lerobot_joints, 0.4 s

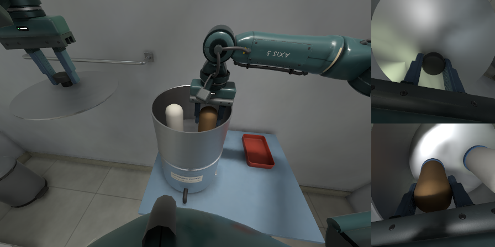R joints 105 36 -92 106 -77 92 -93, 424 -120 970, 1 0 -100, 30 96 0, 53. L joints 121 44 -96 85 -68 106 -137, 476 244 1102, 0 -1 -100, 0 100 -1, 35. Torso joints 319. Base. Camera 112 -11 1252, 73 -9 -68, -13 -99 0
{"right_j1.pos": 104.7, "right_j2.pos": 36.1, "right_j3.pos": -92.4, "right_j4.pos": 106.4, "right_j5.pos": -77.1, "right_j6.pos": 92.4, "right_j7.pos": -92.5, "right_grip.pos": 48, "left_j1.pos": 121.2, "left_j2.pos": 43.6, "left_j3.pos": -96.4, "left_j4.pos": 84.8, "left_j5.pos": -68.1, "left_j6.pos": 106.4, "left_j7.pos": -136.6, "left_grip.pos": 32, "t1.pos": 318.6, "forward.pos": 0.0, "left.pos": 0.0, "turn_left.pos": 0.0}

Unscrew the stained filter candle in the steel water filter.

{"right_j1.pos": 102.1, "right_j2.pos": 36.0, "right_j3.pos": -88.8, "right_j4.pos": 105.8, "right_j5.pos": -77.8, "right_j6.pos": 95.1, "right_j7.pos": -145.3, "right_grip.pos": 39, "left_j1.pos": 121.4, "left_j2.pos": 43.4, "left_j3.pos": -96.3, "left_j4.pos": 84.6, "left_j5.pos": -68.0, "left_j6.pos": 106.7, "left_j7.pos": -136.6, "left_grip.pos": 0, "t1.pos": 317.1, "forward.pos": -0.2, "left.pos": 0.1, "turn_left.pos": 0.0}
